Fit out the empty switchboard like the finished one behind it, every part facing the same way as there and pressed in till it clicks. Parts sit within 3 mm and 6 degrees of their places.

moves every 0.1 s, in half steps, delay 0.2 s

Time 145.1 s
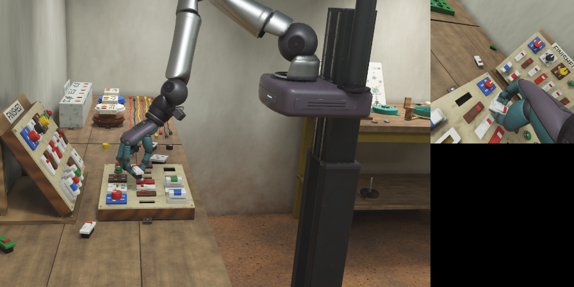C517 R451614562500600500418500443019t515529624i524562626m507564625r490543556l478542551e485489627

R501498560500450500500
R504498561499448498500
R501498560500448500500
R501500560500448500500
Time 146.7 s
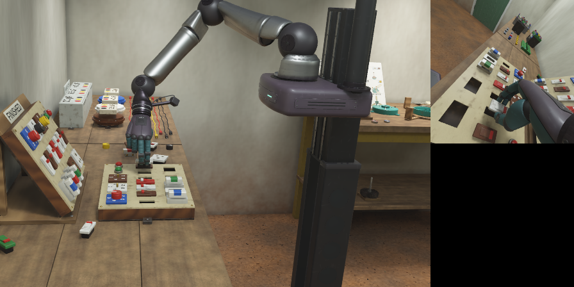C517 R451621596500600500514500401019t515529624i524562626m507564625r490543556l478542551e495509659

hold
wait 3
R501498497
hold
hold
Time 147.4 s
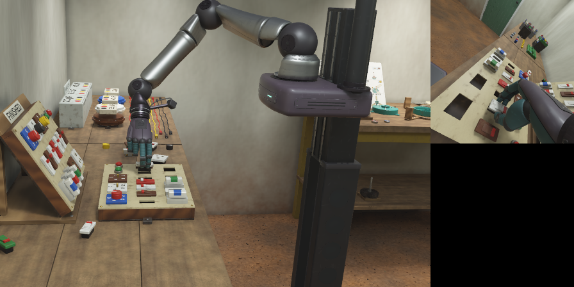C517 R452623596500600500518500402019t515529624i524562626m506563624r490543556l478542551e495510659

R503498496500504500500
R505500497501512502500
R505502497501514502500
R504506500
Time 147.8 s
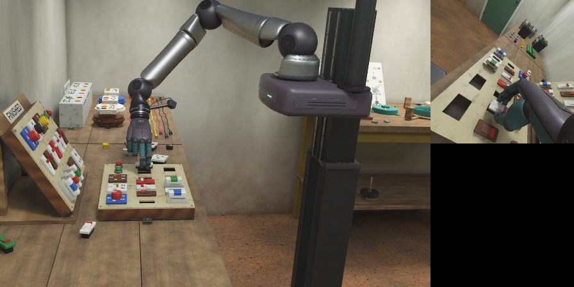C517 R452623596500600500515500401019t515529624i524562626m506563624r490543556l478542551e495510659

R504508498
R502512499
R502512499
R502512499
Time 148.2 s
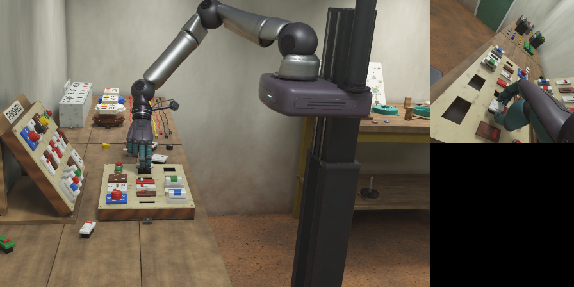C517 R452624596500600500512500401019t515529624i524562626m506563624r490543556l478542551e496510659

R502510499
R502510499
R502508499
hold
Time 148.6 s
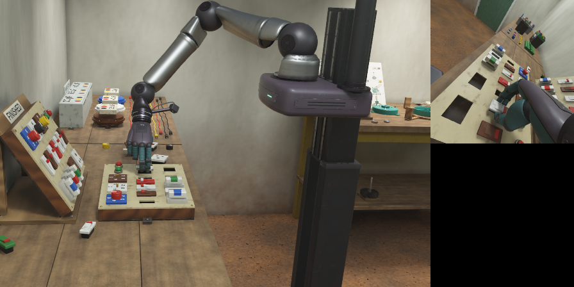C517 R452626596500600500512500401019t515529624i524562626m506563624r490543556l478542551e495512659

hold
hold
hold
Rt501509498i500495499m500497499
R504498498t501500500i500499500m500499500
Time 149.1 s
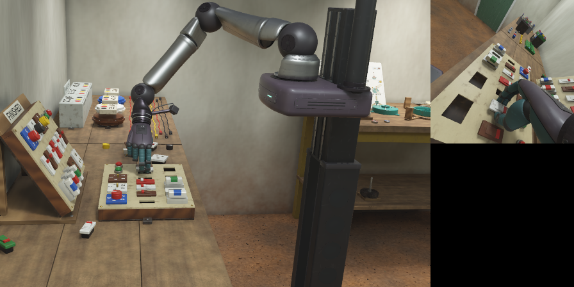C517 R452627596500600500512500401019t515529624i524562626m506563624r490543556l478542551e495512659

R504496498t500498500i500502500m500502500
R503492501t500496500i499504500m500504500
R503472501
R501456497497500499500i500504500m500502500
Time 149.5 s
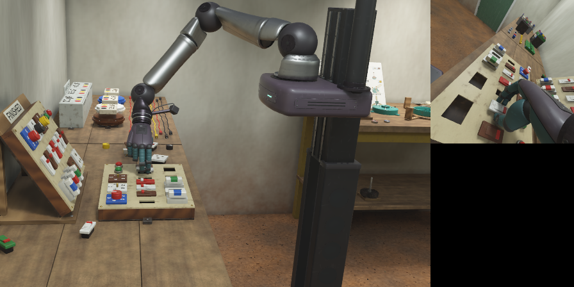C517 R452626596500600500512500401024t515526624i524564626m506566625r490543556l478542551e495512659

R500460482486500498500t501500500i500503500r500498504l501498502
R499480467473500496500t500501500r500499503l501497503
R498504470473500496500m500501501r500498506l500498505
R500518482r500500504
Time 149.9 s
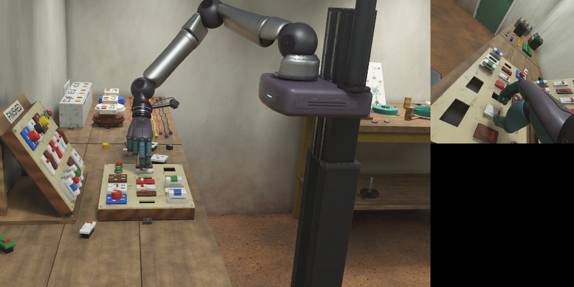C517 R452621593501600494512494401029t515524624i523569626m506568625r490542559l479540553e497511661

R501528493r500500504l500500502
R503532496r500500502l501500502
R502532499r500500502
R504538498r500500502l500500502
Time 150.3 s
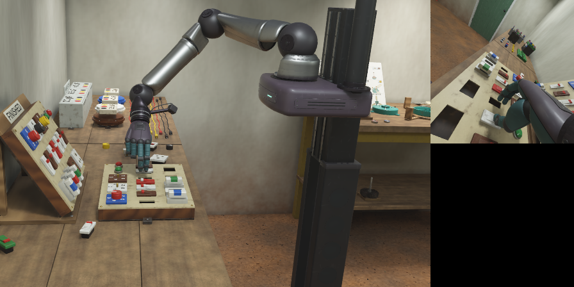C517 R451623591502599487511486402028t515526624i523569626m506569626r490541563l478539557e497518663

R503538496t500498501
R504532494r500499501l500500501
R503510492t500495503
R503486492t500494503
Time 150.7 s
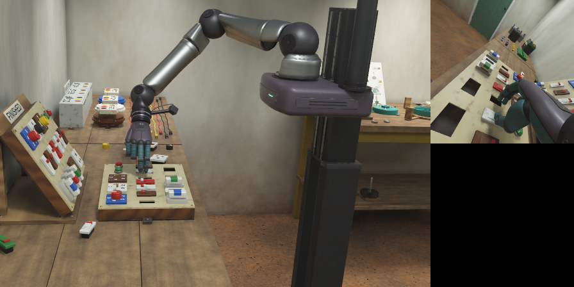C517 R451624592501599488511488401025t515529623i523569626m506569626r490541565l478539559e497518662

R503482492t500493503
hold
Rt500499500
Rt500502499
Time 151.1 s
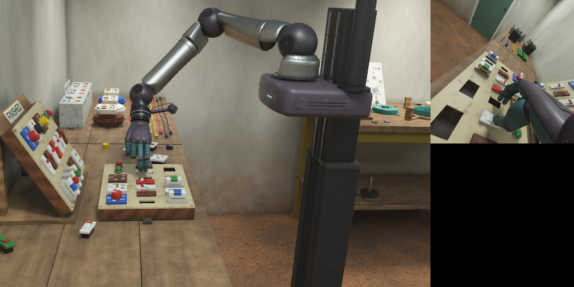C517 R451622590502599487512487402032t515522626i523569626m506569626r490540566l478539559e497517662

R503496501t500503499
Rt500502499
hold
R503496505t500495500i500505500m500505500
R505484531501504502500t500483500i500517500m500517500
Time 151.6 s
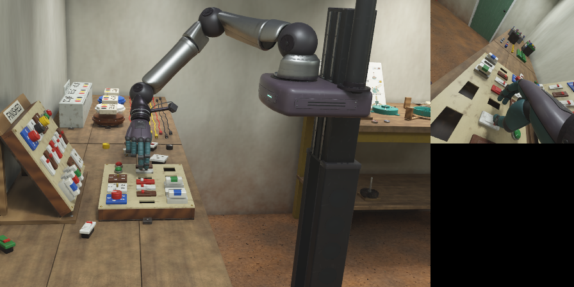C517 R452622591502599487512486402029t515525624i523569626m506569626r490540566l478539559e498516663

R508472563503508501500t500479500i500521500m500521500
R511470600507514501500i500515499
R515480625509518500500
R517490638509522500500
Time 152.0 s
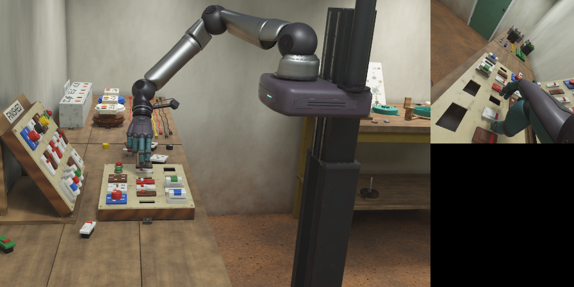C517 R452619599501599488508488401069t515505625i523589626m506589626r490540566l478539559e502513667

R518496644509522500500
R518502646511522499500
R518508644511522499500
R515524634511520499500
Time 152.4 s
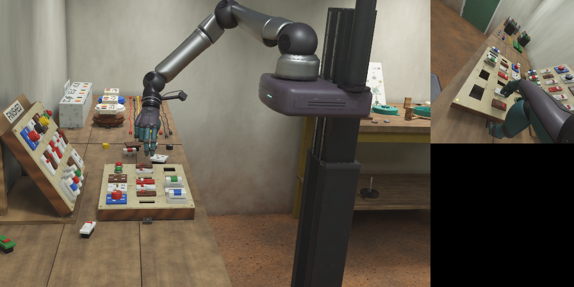C517 R455618625500600494494494400073t515503624i523591625m506591626r490540566l478539559e513508675

R514538619511520499500
R511550587508516498500
R509550552506512499500
R506536524
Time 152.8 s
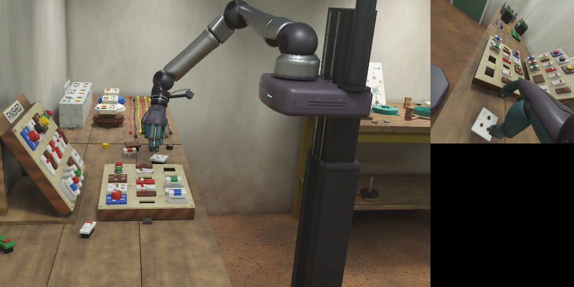C517 R457623642500600498485498401073t515503624i523591625m506591626r490540566l478539559e520510679

hold
R503506501
hold
hold
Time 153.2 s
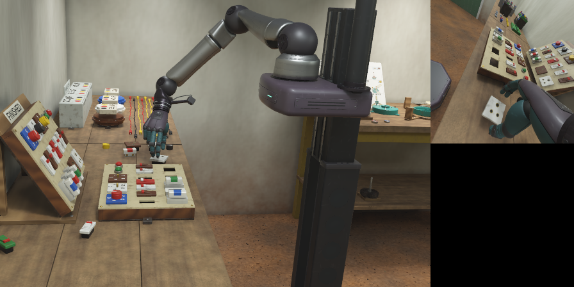C517 R457627646500600500482500402073t515503624i523591625m506591626r490540566l478539559e520513680

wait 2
R501512497t500505500i500494500m500495500
R501528497
R501534497i500494500m500495500
R502528499t500504500i500494500m500495500
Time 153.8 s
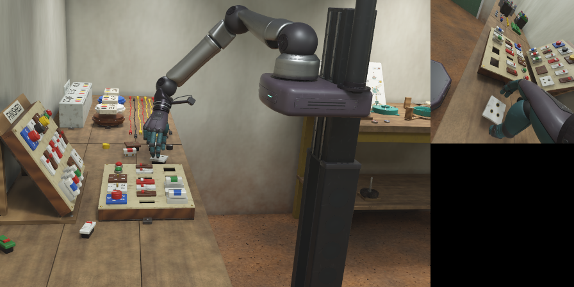C517 R457629645500600500482500402065t515506624i523586625m506587626r490540566l478539559e519515680

R502516499501500502500t500504500i500495500m500495500
Rt500504500i500495500m500495500
Rt500504500i500495500m500494500
Rt500504500i500495500m500494500
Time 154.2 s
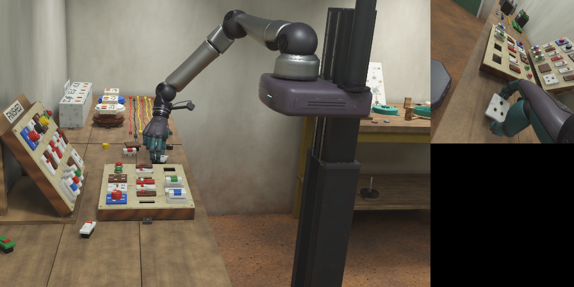C517 R457633645500600500482500402056t515510624i523581625m506582626r490540566l478539559e519518679

Rt500499500i501500500m500494500
Rt500505500i500499500m500498499
Rt501514498i499495499m500496498r500500498l500501498
Rt501522497i499491499m500493497r500500497l501500497
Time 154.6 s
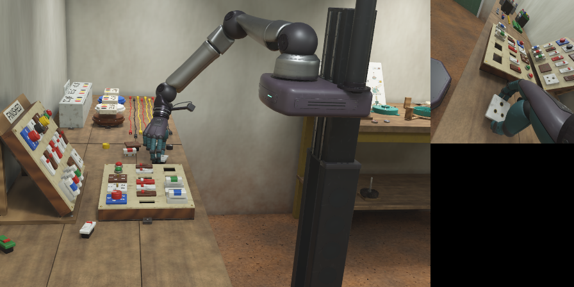C517 R457633645500600500482500402052t515510625i524578625m506577626r490540566l478539559e519518680

Rt501521497i499491499m500491498r500500497l501501497
R502492499t501521497i499488499m500488498r500500497l501501498
R503470496500506500500r500500497l501501498
R504448491500514500500r500500497l500500498
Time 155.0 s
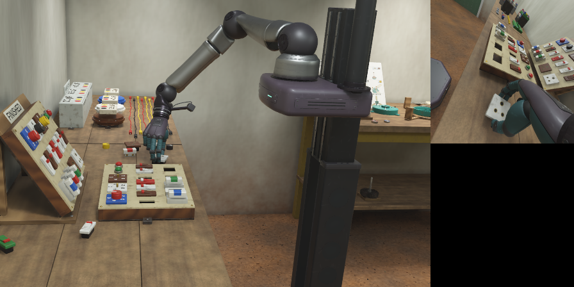C517 R457633645500600500482500402049t515513624i523577625m507577625r490540562l479540556e519518680

R507438483500526500500i499489498m499489497r500500497l500500498
R511442474500536500500
R515454463500542500500r500501498l500501498
R517464455500546500500
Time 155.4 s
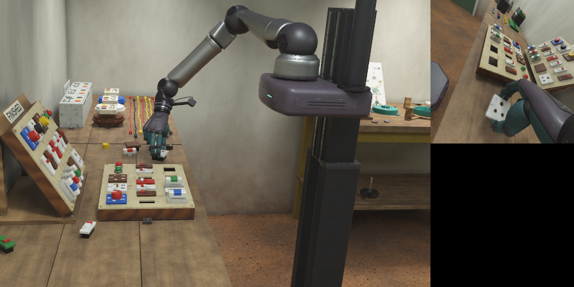C517 R458626644500600500473500404049t515513624i523576626m506577626r490540559l479540553e522509680

R519474450500546500500
R520480447500546500500r499501499l500501499
R521486444500546500500
R522490442500546500500
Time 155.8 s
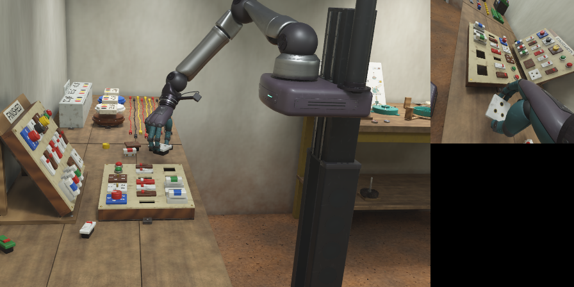C517 R460620637500600500450500413049t515513624i523576626m506577626r490541557l479541552e526501680

R522494442500546500500r500501499
R522496442501546502500
R521498444501546502500
R521498444501546502500
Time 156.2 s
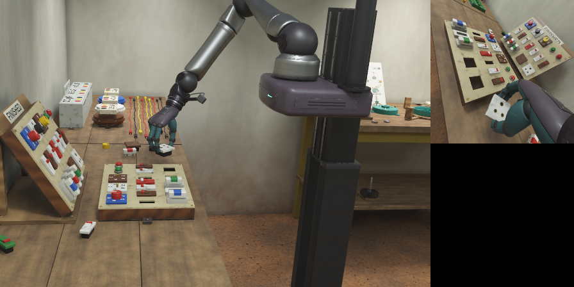C517 R463619628501600500429500429049t515513624i523576626m506577626r490542556l478542551e525497678

R521500444500546500500
R523502443500546500500
R523504443500546500500e470528493
R521506444500546500500e469542496
